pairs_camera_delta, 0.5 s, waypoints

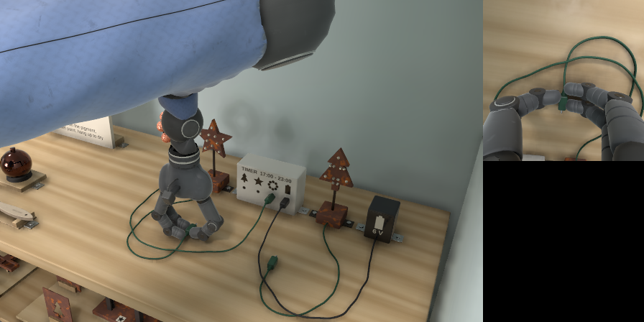R -112 156 1019, -1 87 49, -92 -20 33, 5, tips 0 -16 158, 15 10 159, -15 14 159. Base. Camera 646, 1 -87 -49

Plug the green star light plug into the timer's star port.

position x=+60 y=-54 z=+16 rotation rx=-7.6 ry=+6.5 rz=-11.8 grip=-5 thumb thumb_x=+0 thumb_y=+12 thumb_z=-7 index index_x=+0 index_y=-9 index_z=-4 middle middle_x=+0 middle_y=-10 middle_z=-4 | base forward=+0 left=+0 turn_left=+0.0
